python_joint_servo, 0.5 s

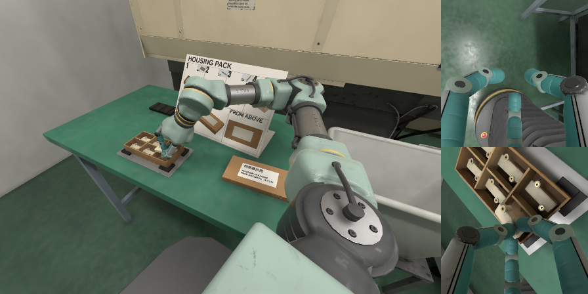R joints 94 67 -86 127 -127 80 20, 493 -255 67, 50 25 -83, -78 -29 -55, 8, tips 0 -7 142, 14 3 145, -15 4 146. L joints 92 81 -81 133 -118 79 -13, 430 311 70, 47 -27 -84, 57 -63 52, 31, tips 0 23 146, 20 -12 147, -20 -12 146. Torso joints 247. Base. Head -48 41. Camera 81 -62 441, 50 -56 -66, -74 -67 0
right.servo_j([1.645, 1.163, -1.504, 2.218, -2.208, 1.392, 0.344])
right.gripper.move(0.008)
right.move_thumb(0.000, -0.007, 0.142)
right.move_index(0.014, 0.003, 0.145)
right.move_middle(-0.015, 0.004, 0.146)
left.servo_j([1.606, 1.421, -1.422, 2.322, -2.060, 1.383, -0.235])
left.gripper.move(0.031)
left.move_thumb(0.000, 0.023, 0.146)
left.move_index(0.020, -0.012, 0.147)
left.move_middle(-0.020, -0.012, 0.146)
torso.move(0.247)
base.move(0.000, 0.000, 0.000)
head.move(-0.837, 0.714)

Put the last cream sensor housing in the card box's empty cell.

right.servo_j([1.744, 0.965, -1.587, 1.913, -2.000, 1.691, 0.089])
right.gripper.move(0.000)
right.move_thumb(0.000, -0.003, 0.140)
right.move_index(-0.003, 0.000, 0.137)
right.move_middle(0.002, -0.002, 0.137)
left.move_thumb(0.000, 0.023, 0.147)
left.move_middle(-0.020, -0.011, 0.146)
head.move(-0.835, 0.715)
